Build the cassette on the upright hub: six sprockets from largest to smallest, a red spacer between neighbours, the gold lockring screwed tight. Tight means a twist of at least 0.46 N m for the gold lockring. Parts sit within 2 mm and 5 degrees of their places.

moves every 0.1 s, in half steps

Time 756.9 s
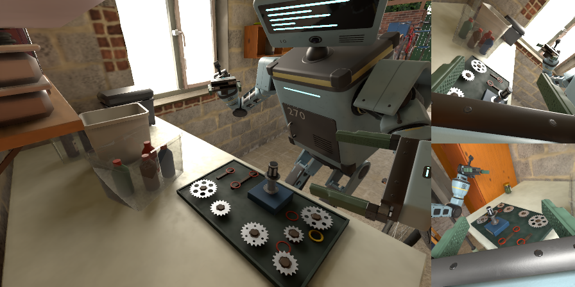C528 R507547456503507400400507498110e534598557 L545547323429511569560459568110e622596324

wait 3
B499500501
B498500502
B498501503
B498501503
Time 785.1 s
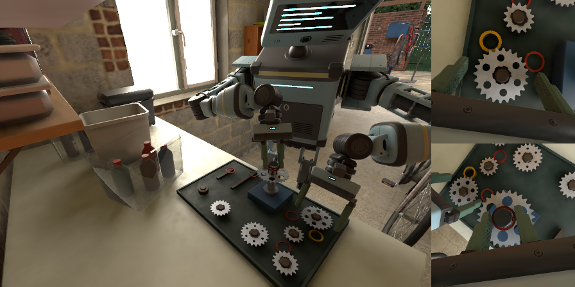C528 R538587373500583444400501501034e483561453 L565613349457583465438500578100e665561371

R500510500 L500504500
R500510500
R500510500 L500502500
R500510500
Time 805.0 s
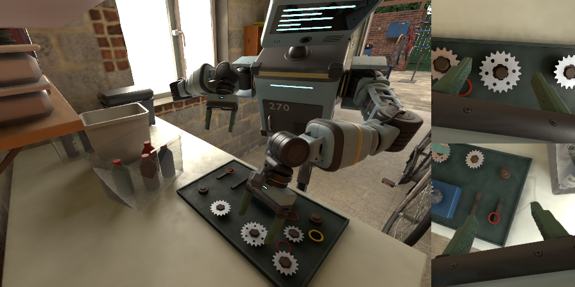C528 R498574418480582446406500535080e455554496 L520607338464591477447500585090e613558372

hold
L500512500
L500524500500498500500
L500528500
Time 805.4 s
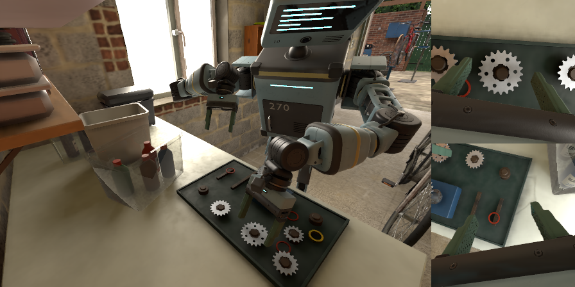C528 R498574418480582446406500535080e455554496 L520610338464591477447500585090e613559373

L500522498
L500518500
L500512500
L500506500
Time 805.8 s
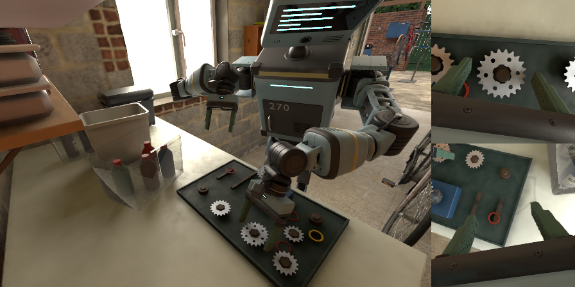C528 R498574418480582446406500535080e455554496 L520614338464591477447500585090e613561373

hold
L500502500502500500474
hold
hold
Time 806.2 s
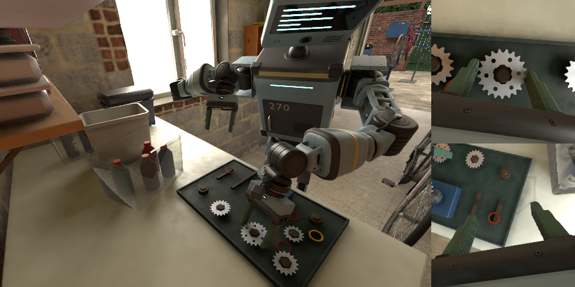C528 R498574418480582446406500535080e455554496 L520614338464591478447500585070e613561373

hold
L502496500
L502486500
L502470502
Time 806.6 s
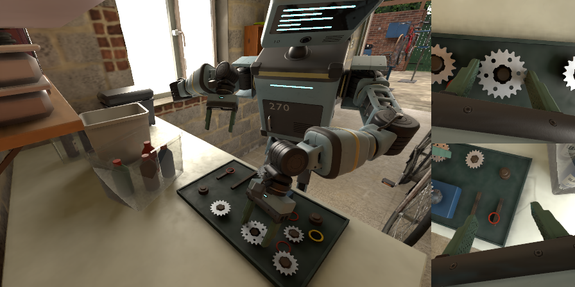C528 R498574418480582446406500535080e455554496 L521612338464591478447500585070e613561373

L505454512
L511440522500502500500
L518430537500506500500
L526424549500506500500
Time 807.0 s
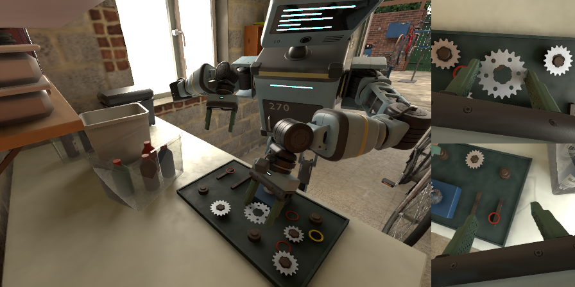C528 R498574418480582446406500535080e455554496 L523600342464591478448500586070e618555371

L528422555500506500500
L528424555500506500500
L531428561500506500500
L535436564502506498500
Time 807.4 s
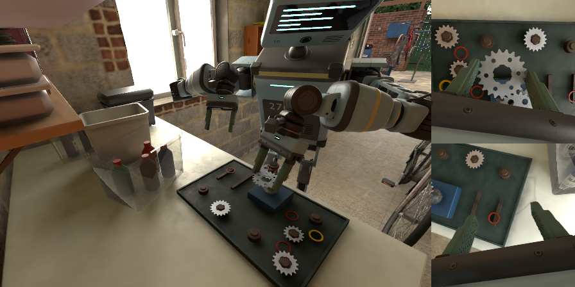C528 R498574418480582446406500535080e455554496 L530582357462590479453500588070e625548368

L537456570502504498500
L539478576502504500500e530484495
L533498563500504500500
L524512545500504500500
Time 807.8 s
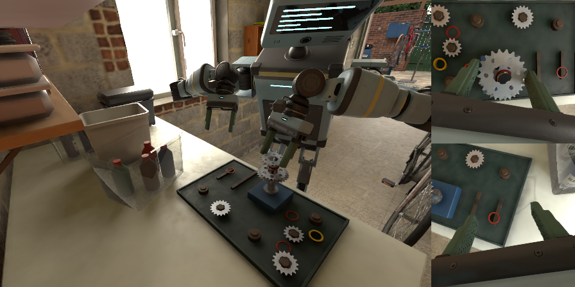C528 R499574418480582446406500535080e455554496 L538578371462590480455501589070e632545367

L511520526
L504522508
L500514502
hold
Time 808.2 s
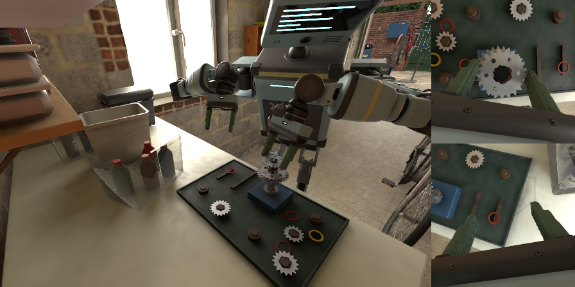C528 R498574418480582446406500535080e455554496 L539581373462590481456500590070e633547367

hold
hold
R508500490 L509490486
R519500477500502500469 L521480469
R532500463504510498500 L536482448
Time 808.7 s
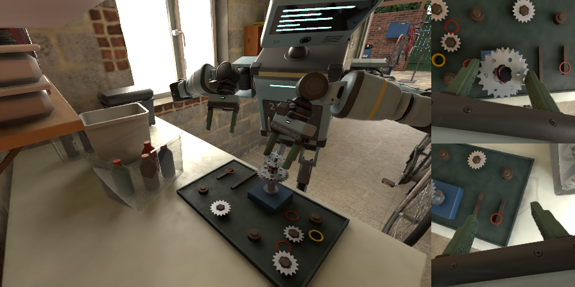C528 R500574416480582446407500536079e456554492 L541579370462590481456500590070e636546366

R544502450508520496500e534488408 L549490432
R553502440508526494500e542462402 L555496421
R559500433510528494500e550438404 L556498417
R559500431510528494500e558432409 L555500423
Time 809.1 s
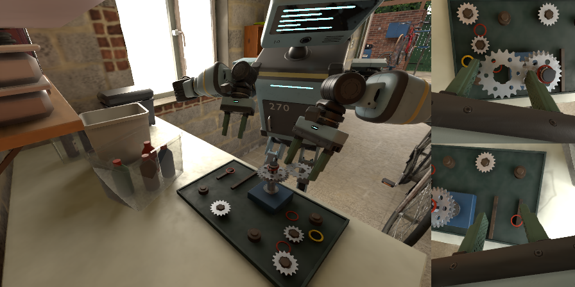C528 R512574403475586456414502552049e466547471 L553578354462590481456500590070e648546366

R559500431510528492500e564448417 L551500430
R559502431510528492500e576456418 L541502442500500498500
R561500429508528494500e583464424 L530498455
R561502429508528494500e587478430 L523500469
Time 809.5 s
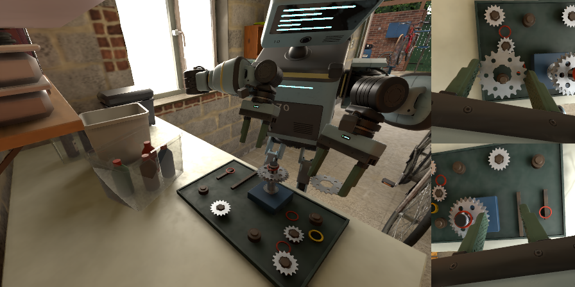C528 R523574389472590467426502567049e482536453 L561578342462591481456500590070e655547367

R559504433510526492500e589474440 L515502481
R550506444508524494500e578484454 L508500490
R536508458504518496500e561498467
R521518477504510496500e535510480
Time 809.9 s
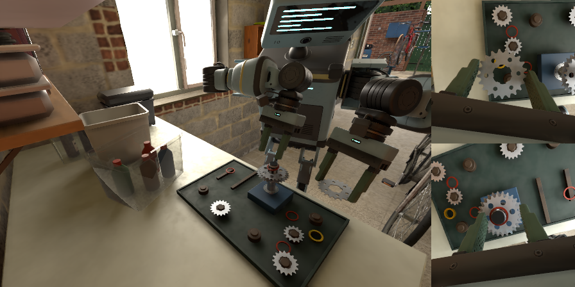C528 R536576375471594480442500581049e500534442 L564578338462591481456500590070e657547367

R508516490e512508493
R502514498
hold
hold
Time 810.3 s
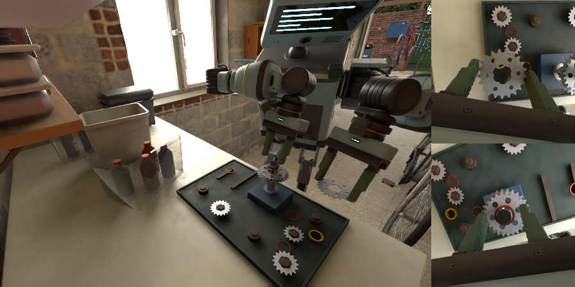C528 R537578373472594480443500582049e501535441 L564578338462591481456500590070e657547367

hold
R500516500506494492500
R502530498511490483500
R502532498509492486500
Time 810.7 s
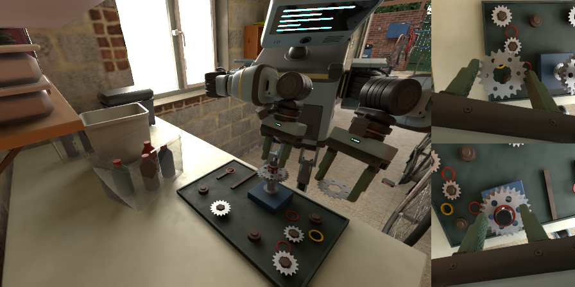C528 R537582373480597484439500580049e500537441 L564578338462591481456500590070e657547367

R502526500506494492500
R500520500
R500514500
R500506500
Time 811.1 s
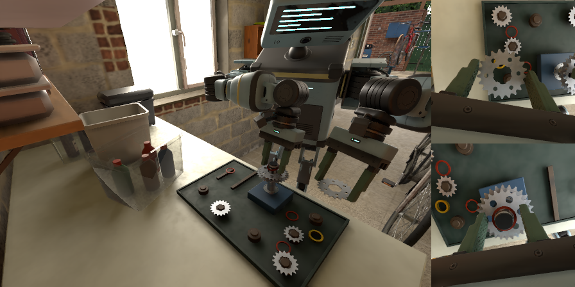C528 R538586373482597485438500578049e500540441 L564578338462591481456500590070e657547367

hold
hold
R500500500500500500477
hold
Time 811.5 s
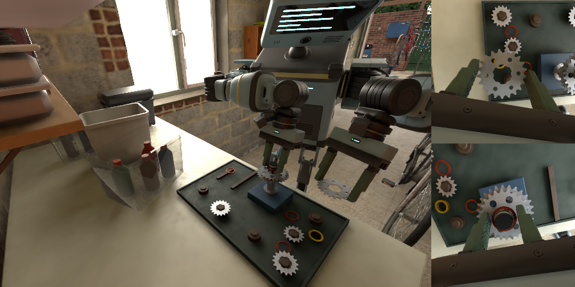C528 R537586373482597486438500578034e500540441 L564578338462591481456500590070e657547367

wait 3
R500500500500500500492
hold
hold
R502498500496500502500
R502496500490500510500
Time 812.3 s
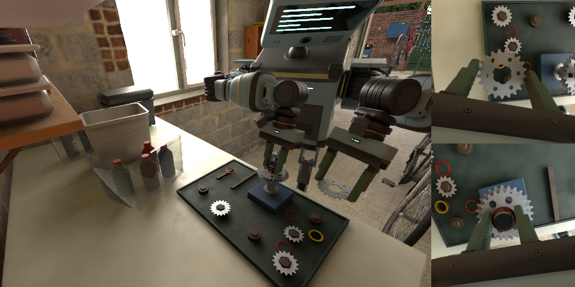C528 R537586373481597484438501578033e499540441 L564578338462591481456500590070e657547367

R502496500489500517500
R502496502487500517500
R502496502487498515500
R504496502489498513500
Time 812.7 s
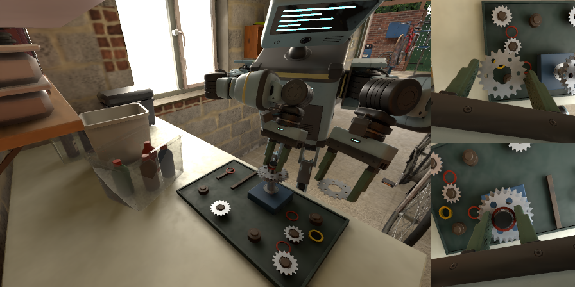C528 R537586373470592475438501578033e500538441 L564578338462591481456500590070e657547367

R504496502490500510500
R504498502492500510500
R504498502494500510500
R502500502494500508500
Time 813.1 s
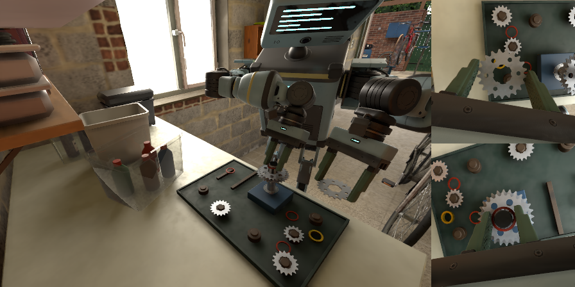C528 R537585373463588470438500578033e501537441 L564578338462591481456500590070e657547367

R502502502494500506500
R502504502
R502506502498500502500
R502510500
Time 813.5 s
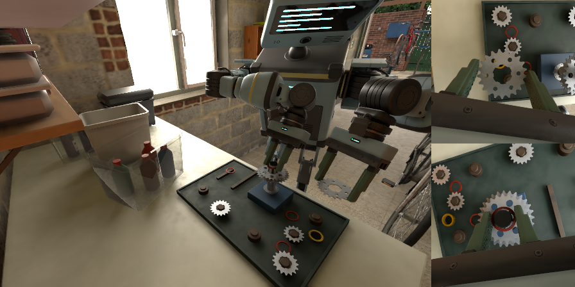C528 R537585373458584466438501578033e501537441 L564578338462591481456500590070e657547367

R502514500
R502518502
R502520502 L500500498
R500500500502500500500
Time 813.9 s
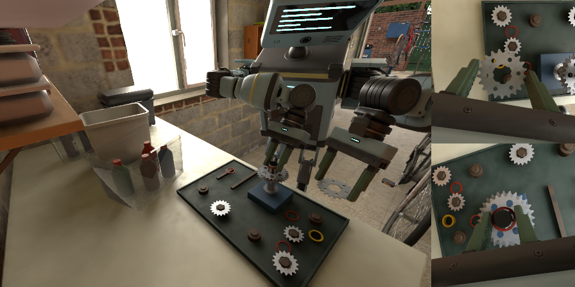C528 R537586373458584465438501579033e501537441 L564578338462591481456500590070e657547367

R502500500
hold
hold
hold
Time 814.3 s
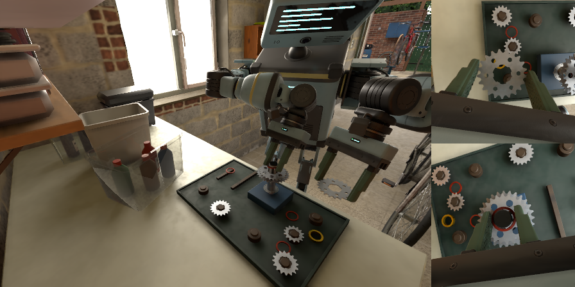C528 R537586373458584466438501579033e501537441 L564578338462591481456500590070e657547367

hold
R502500500502498498500
R502500500506498492500
R500500500508500490500
R500500498508500490500
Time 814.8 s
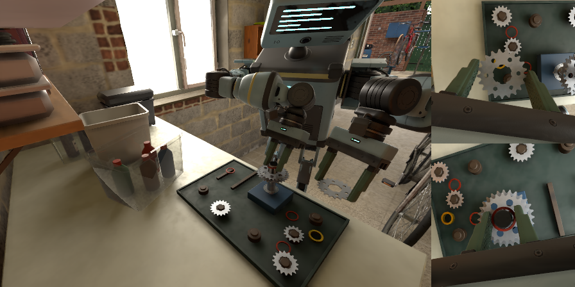C528 R537586373462587469438501578033e501537441 L564578338462591481456500590070e657547367

R500500498508500492500
R498500498506500492500
R498502498506500492500
R500504498506500494500
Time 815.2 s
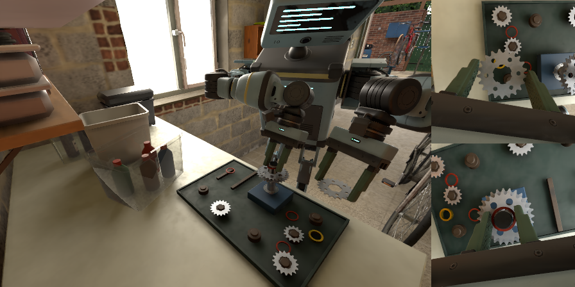C528 R537586373468591474438501578033e500538441 L564578338462591481456500590070e657547367

R500504498504500494500
R500506500504500496500
R500508500502500496500
R500512500
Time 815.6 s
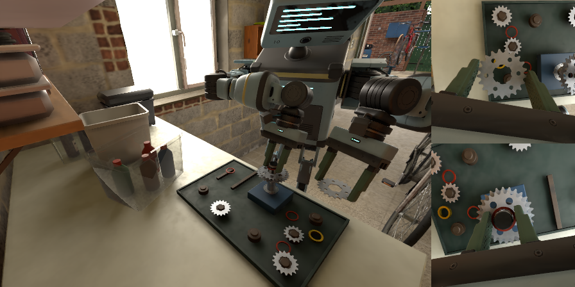C528 R537587373471593476438500578033e500539441 L564578338462591481456500590070e657547367

R500516500
R500520500
R500500498500500500500
R500500500
hold
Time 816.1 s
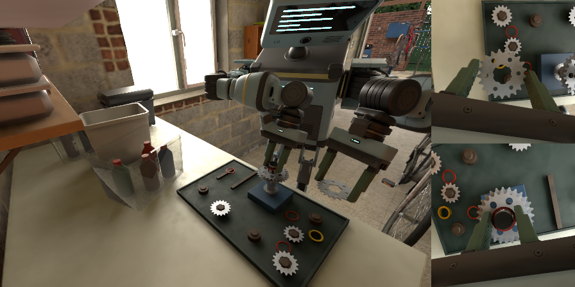C528 R537587373471593476438500578033e500539441 L564578338462591481456500590070e657547367

hold
hold
hold
R500500500502500500500
R500500500506500502500
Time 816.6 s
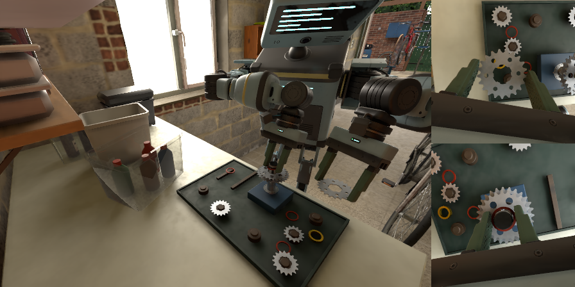C528 R537587373471593477438500578033e500539441 L564578338462591481456500590070e657547367

R500500500510500508500
R502500498512500509500
R502500498510500510500
R502500498506500506500
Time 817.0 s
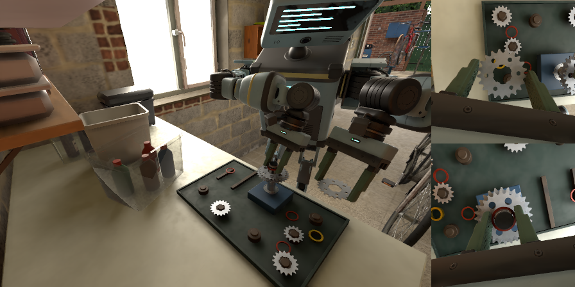C528 R537587373465593485438489578033e505538439 L564578338462591481456500590070e657547367

R502500498504500504500
R502502498504500504500
R502502498504500504500
R502504498
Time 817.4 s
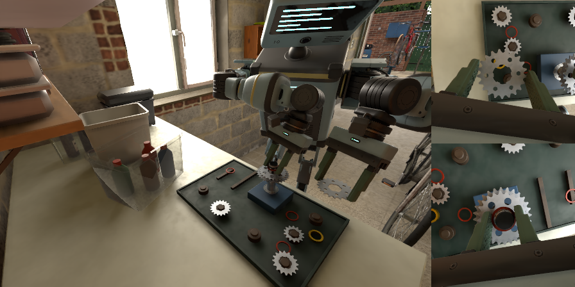C528 R537587373462592488439485578033e508538438 L564578338462591481456500590070e657547367

R502506498
R502506498
hold
hold
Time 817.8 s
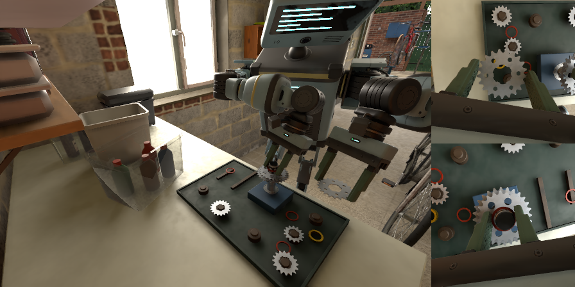C528 R537588373462592489439484577033e508538438 L564578338462591481456500590070e657547367

R502502498500500500511
hold
hold
R500502500
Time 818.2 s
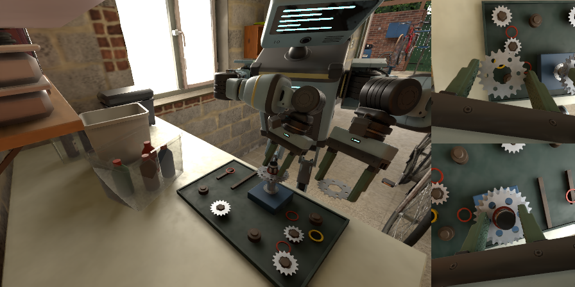C528 R538588373462592489439484577044e509538438 L564578338462591481456500590070e657547367

R500494500500498500500
R500480500
R492462496496492500536 L496500506
R476448491492482498500 L489500517
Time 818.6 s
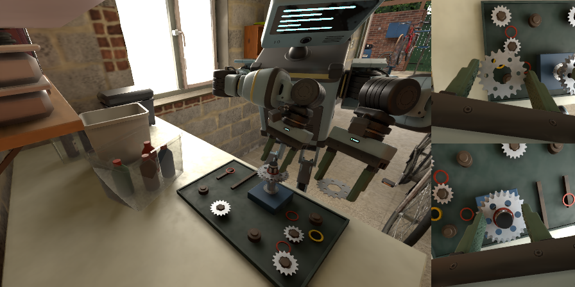C528 R537582372462591485435485574061e508536438 L563578339462591481456500590070e656547367

R453456484488476499500 L479500527
R427480477486472501500 L474500537
R417510474486470501500 L464502550
R419532474486468499500 L455502564
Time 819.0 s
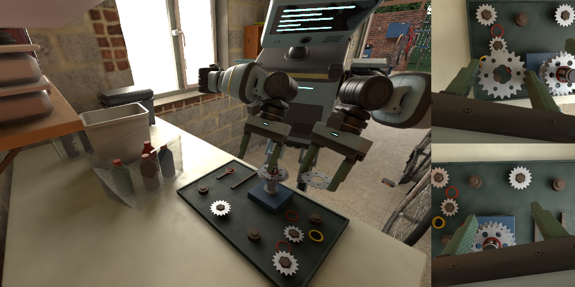C528 R523578368466589470422491562080e494534445 L558578347462591481456500590070e652547367

R425550475486468499500 L449502572
R429560479486468501500 L447502574
R435564479486468501500 L451502570
R437566479484468499500 L455502566e454492500
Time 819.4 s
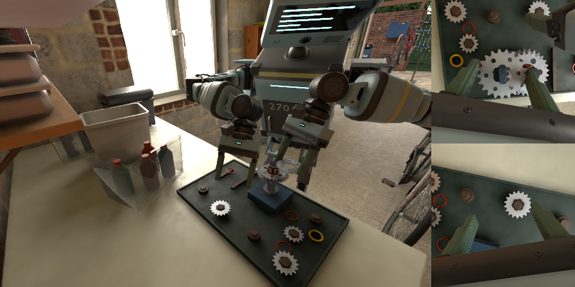C528 R507591363476585454409497541080e480543454 L546579363462591481456501590070e641547366

R445564482486472499500 L462504556
R460560490488476501500 L470504541
R478548493492482500500 L481508529
R492536496496492498500 L489512517
